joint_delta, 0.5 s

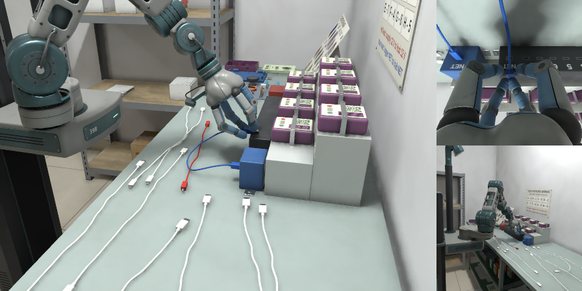R joints 56 -102 25 118 24 8 -12, 565 89 897, 59 3 -81, 54 73 42, 17, tips 0 -28 158, 30 0 158, 0 8 157, -11 0 158. Torso joints 576. Base. Camera 743 -795 1276, -26 86 -44, 96 28 -1

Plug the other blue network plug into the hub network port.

R499502501498499502500483t500505500i494500500m500498500r505500500
